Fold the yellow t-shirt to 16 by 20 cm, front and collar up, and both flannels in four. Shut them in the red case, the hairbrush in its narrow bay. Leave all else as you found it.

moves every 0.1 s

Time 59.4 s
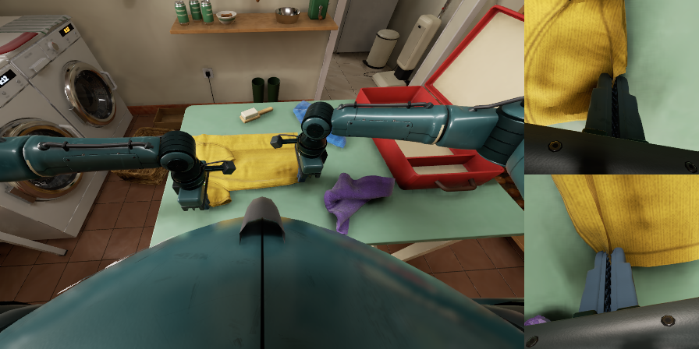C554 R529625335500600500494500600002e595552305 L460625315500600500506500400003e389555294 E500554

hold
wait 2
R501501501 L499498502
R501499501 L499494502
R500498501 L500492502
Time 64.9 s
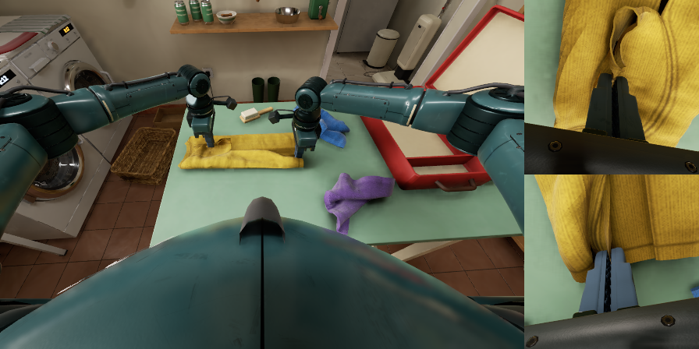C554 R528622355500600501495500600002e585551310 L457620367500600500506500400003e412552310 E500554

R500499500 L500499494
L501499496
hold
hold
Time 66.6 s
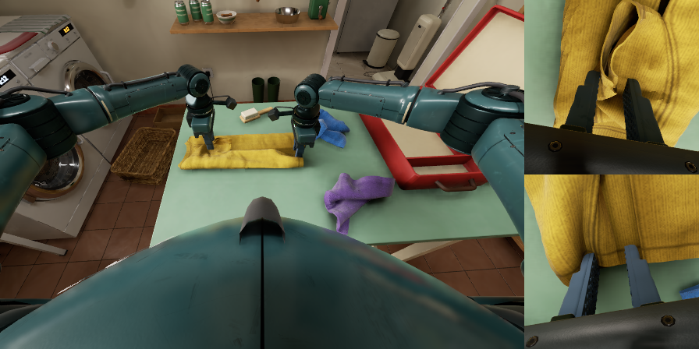C554 R528622358500600500494500600026e583551310 L457620368500600500506500400024e412553310 E500554

R499498512499500501504 L499495506500500500506
R499496514 L499492508
R499494511 L499489508
R499489507 L499485507
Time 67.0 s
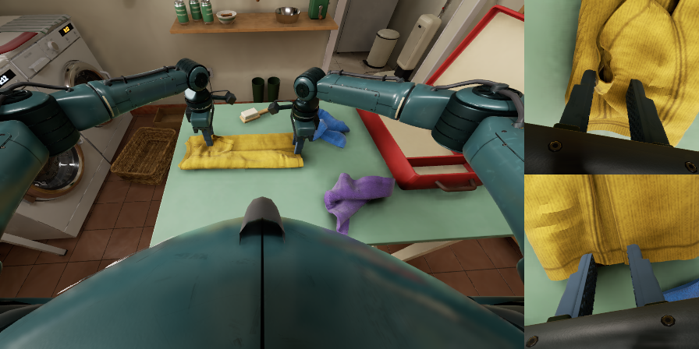C555 R527620363499600499494501600030e580551311 L457617371500600500506500400030e413551310 E500554

R499484503501501500504 L497482505500500500504
R497478500 L494480503
R496474499500500500500 L492478503
R496473499 L492479502
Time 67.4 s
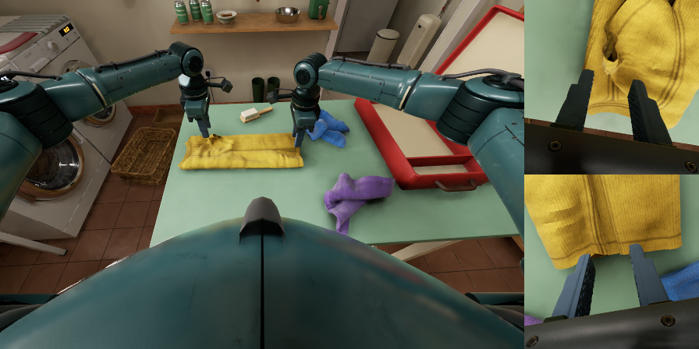C554 R526611364500600500495500600034e580547312 L455609372500600500506500400034e412548311 E500554

R496475499e499485502 L492481502
R496478499 L493484501
R497482499500500500503 L495488500500500500503
R498490499 L497493499
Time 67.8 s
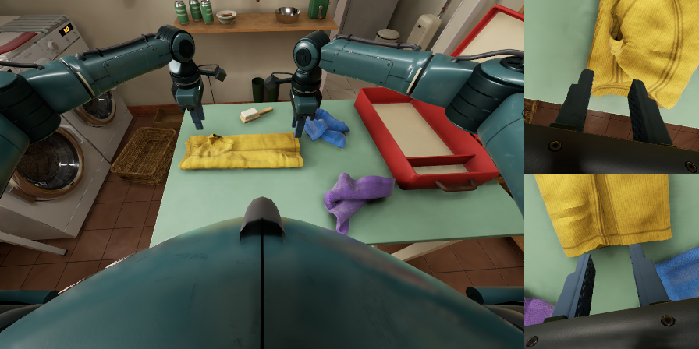C554 R525602363500600500494500600034e580542313 L452602373500600500506500400036e410545310 E500554

hold
hold
R500500500
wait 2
B501498501
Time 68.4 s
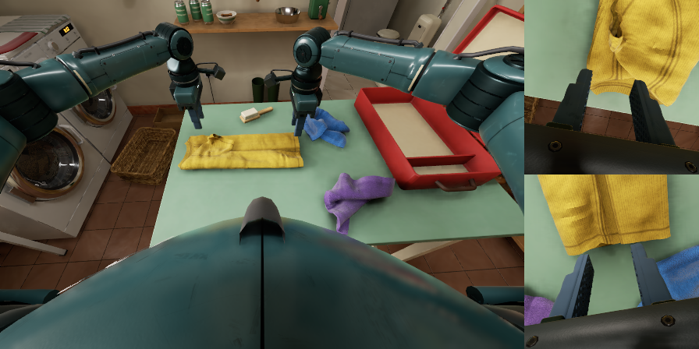C554 R524601363500600500495500600037e580541312 L451601373500600500506500400037e410544310 E500554

B503491505
B506483510
B509476514
B510472516
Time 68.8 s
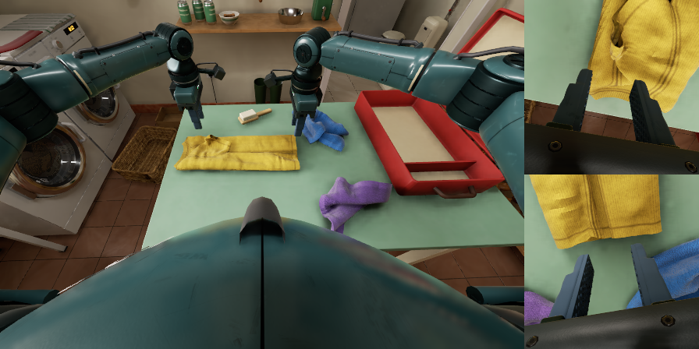C554 R525601363500600500495500600037e579541312 L451601373500600500506500400037e409544310 E500554

B510473515
B508478513
B505486508
hold
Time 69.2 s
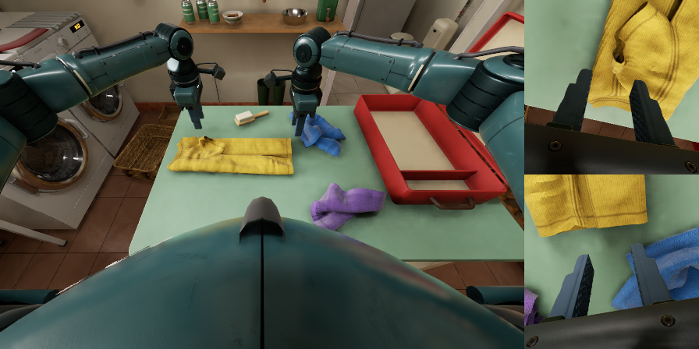C555 R524601363499600500495500600037e579541312 L451601373500600500506500400037e409544310 E500554

hold
hold
hold
hold
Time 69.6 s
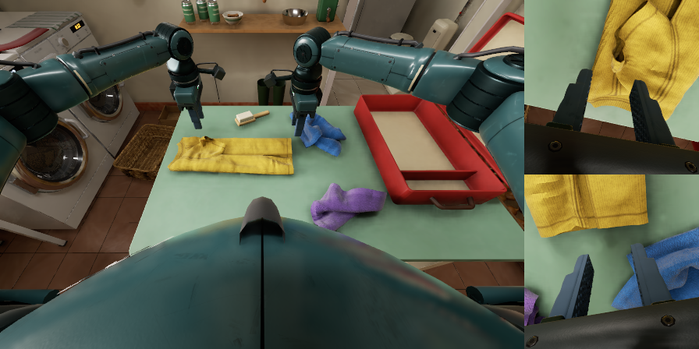C555 R524601363500600500495500600037e580541312 L451601373500600500506500400037e410544310 E500554

L500502498500500500495
L500504496500501500491
L500506495
L500507495500501500493
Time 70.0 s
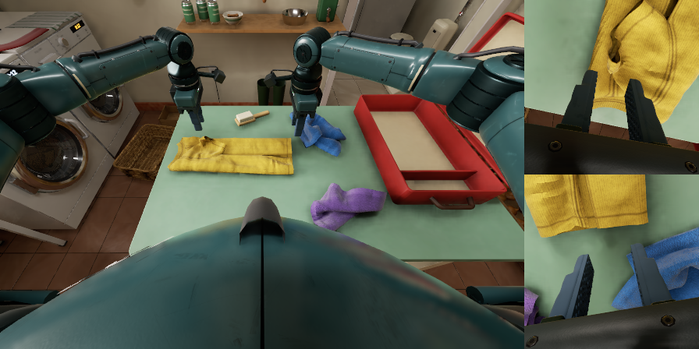C554 R524601363500600500495500600037e580541312 L451603371500600500505500400023e409545309 E500554

L500508494500501500500
L499509494500502500492
L499510494
L500511494500502500494
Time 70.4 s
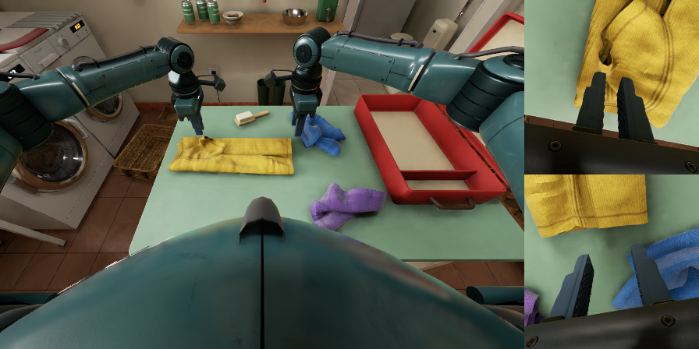C554 R524601363500600500495500600037e580541312 L451606369500600500503500400013e407547308 E500554

L500513495500502500500
L500515496499502500495
L500516497499502500500
L500516499
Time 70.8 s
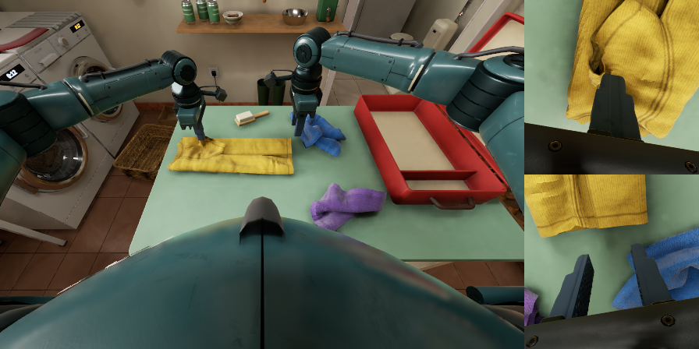C554 R524601363500600500495500600037e580541312 L451612367500600500500500400000e407550308 E500554

L500516500
L500515501
L501512504
L500510507
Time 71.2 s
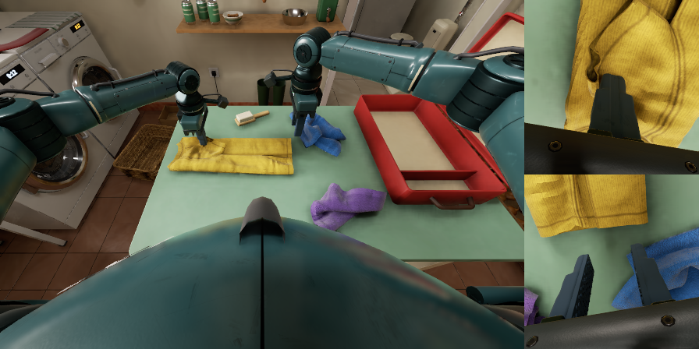C554 R524601363500600500495500600037e580541312 L451619368500600500500500400000e408553308 E500554

L500508509
L500505510
L500503509
L500502508
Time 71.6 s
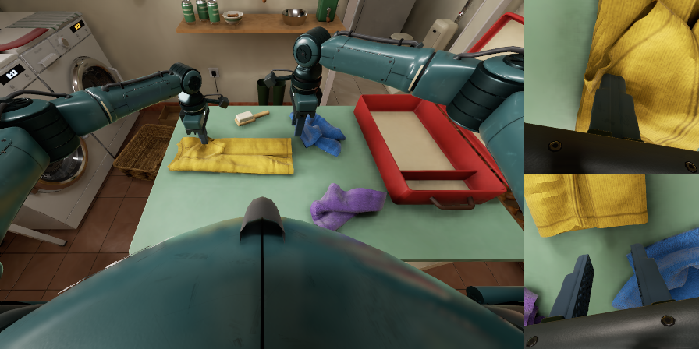C554 R524601363500600500495500600037e580541312 L451621372500600499500499400000e412554309 E500554

L500501507
L500500507
hold
hold
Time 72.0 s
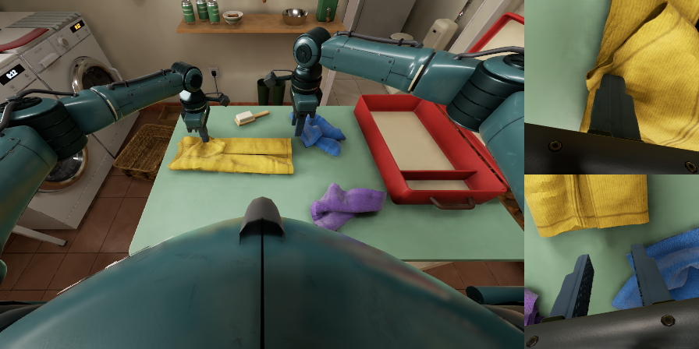C554 R524601363500600500495500600037e580541312 L451621374500600499500499400000e414554310 E500554

hold
R501499499
R504496496500503500500 L500496500
R507493492500506500500 L500490500
R509491490500507500500 L500487500501500500500
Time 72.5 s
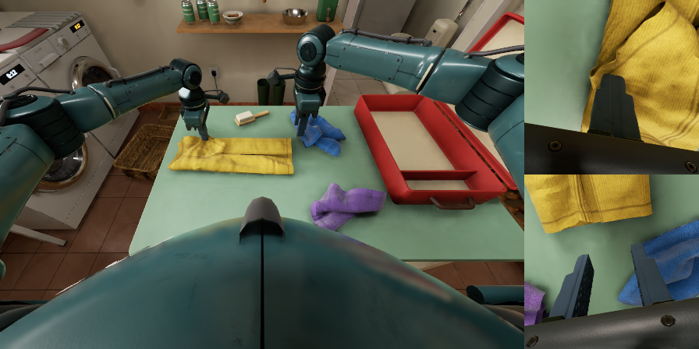C554 R526599361500600500500500600037e582540312 L451619374500600500499500400000e414553310 E500554

R510490489500507500500 L501487500
R511490488500508500500 L501487500e498491501
R512490486500508500500 L502486500
R512490485499509500500 L501486500
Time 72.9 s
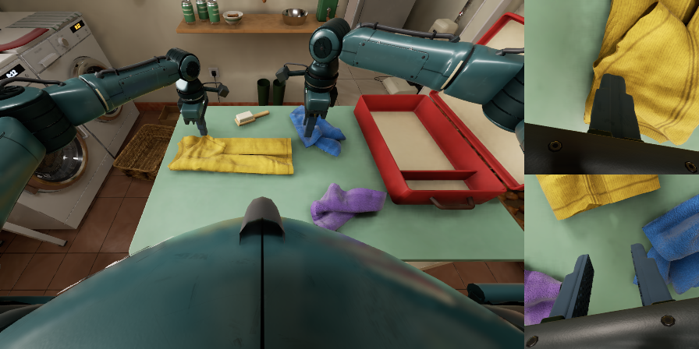C554 R531595355500600501511499599037e589539309 L452613374500600501499501400000e413550310 E500554

R513490484499510500500 L502488500
R514491483499511500500 L503489500500496500500
R515491481500512500500 L506491499500492500510
R516491479500513500500 L509492497500489500507
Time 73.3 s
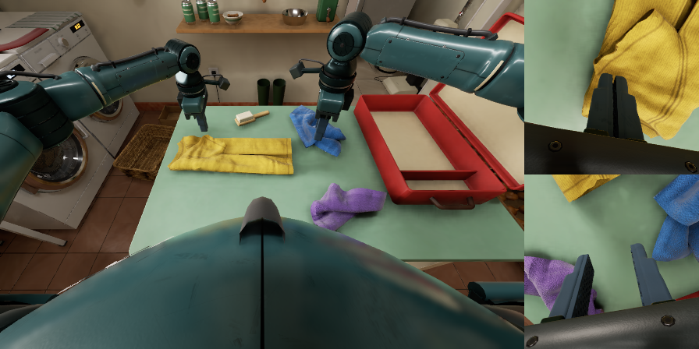C554 R536591349500600500526500597037e597537304 L453609374500600501505501400001e413548311 E500554

R517491477500514500500 L512493495500487500508
R519492474499515500500e524493482 L517492493500485500500
R520491472499516500500 L522492491500483500503
R521492471499516500500 L526493489500482500500
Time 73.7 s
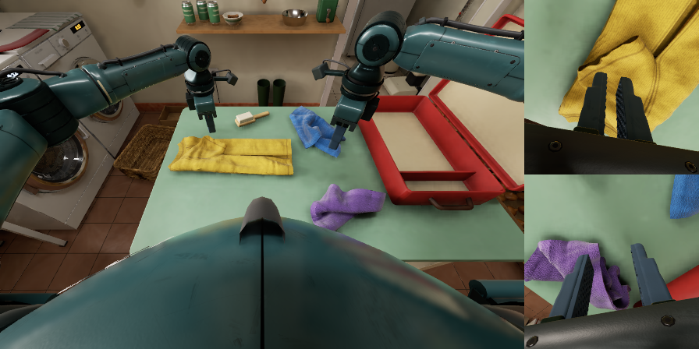C554 R545588336500600500549500587037e607535297 L461606371500600500530500405011e415548312 E500554

R521492471499517500500 L529494487500482500504
R520492470500518500500 L532494487500482500500
R518493470500518500500 L534495486501481500503
R516495471499518500500 L535496486500481500500e516497505
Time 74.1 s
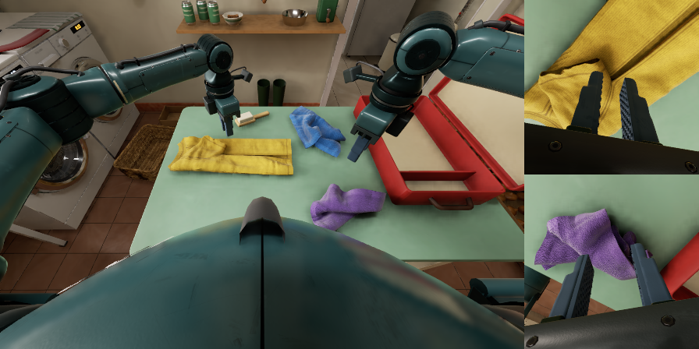C554 R553585324500600501570500571037e617535286 L475604365499600501554501416018e420548313 E500554

R514497473499518500500 L534498488500480500503
R510498475499518500500 L531498490500480500500
R507499477499517500500e511496483 L529499491500481499500
R505499479499515500500 L527500493500481499500
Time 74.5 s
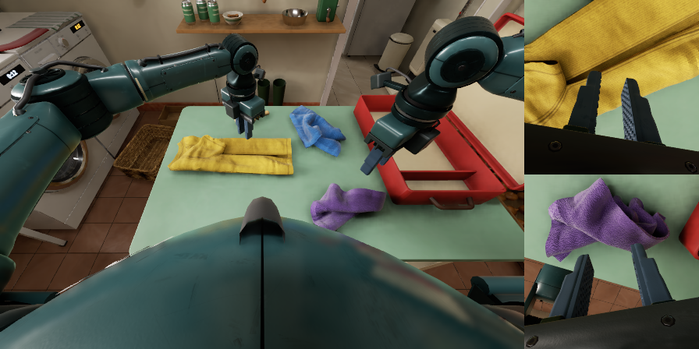C554 R558584313500600500586500551037e623534278 L488603361500600500576500435021e428547315 E500554

R505500481500514500500 L526501494500481500503
R505500483500514500500 L525501494500482500500
R504500484500513500500 L524501495501483500500
R503500485499512500500 L522501495501484500500
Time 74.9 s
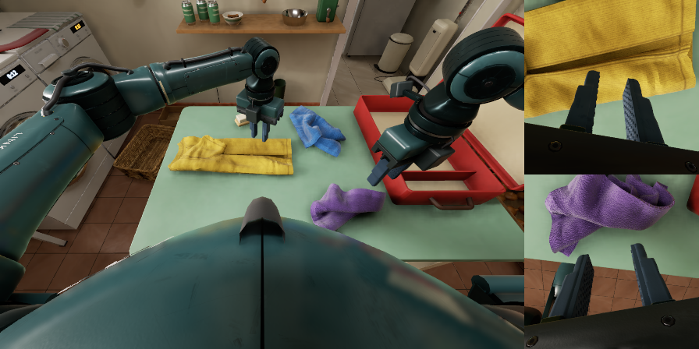C554 R559584307500600501594500535037e626534272 L497603358499600500589501454024e436548316 E500554

R502500486499511500500 L521501495500485500503
R502500488500511500500 L520501496500487499500
R502500489500510500500 L518501497500488499500
R501500490500509500500 L516501498501488500500
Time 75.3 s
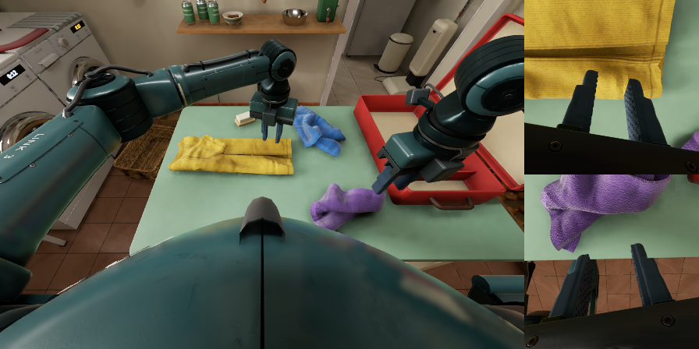C554 R560584301500600500598500518037e628534268 L507604356500600500597500475027e443549316 E500554

R501500492499508500500 L515502498500489500500
R501500493499507500500 L514502498500491500500e513497500
R501500494500507500500 L513502498500491500503
R500500495500506500500 L512501498501492500500
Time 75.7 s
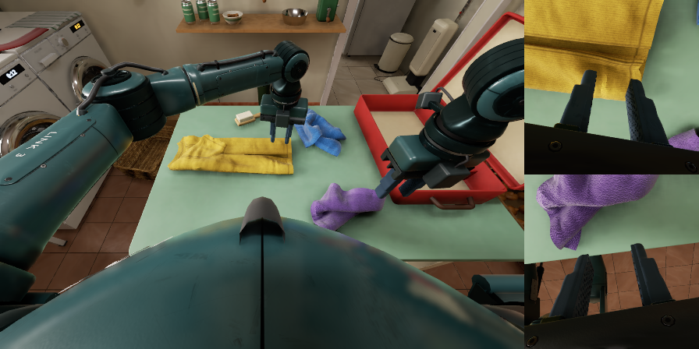C555 R561583298500600500600500507037e628534267 L513604355499600500599501489030e449548316 E500554

R500500495500506500500 L510502498500493500500
R500500495500506500500 L510502499500493499500
R500500496500505500500 L509502500500493499500
L506501500
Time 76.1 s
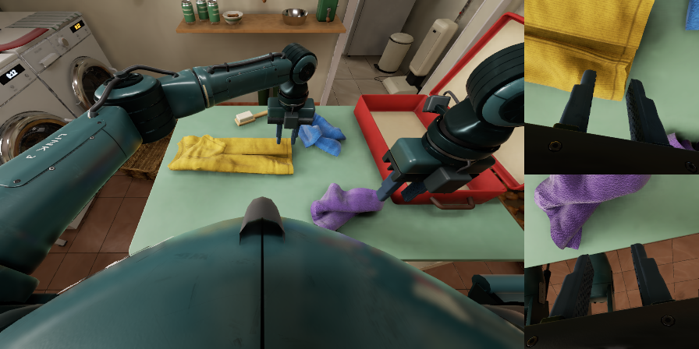C554 R560584296500600500600500500037e629534265 L516605355500600499600500498030e453548315 E500554

R500500500500501500500
hold
hold
L500504501
L500509503
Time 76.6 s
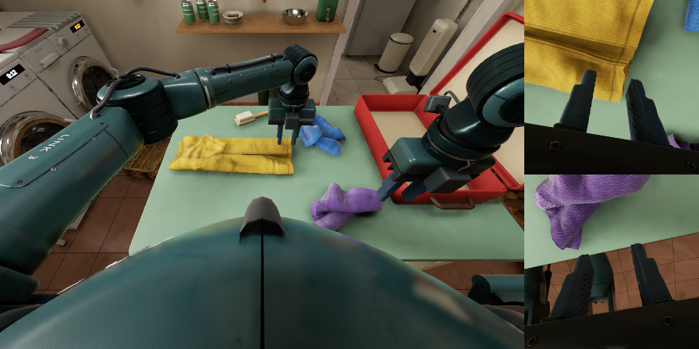C554 R560584296500600500600500499037e629534265 L517605355500600500600500499030e454549315 E500554

L500514505
L501517506501500500503
L501520505
L501522503
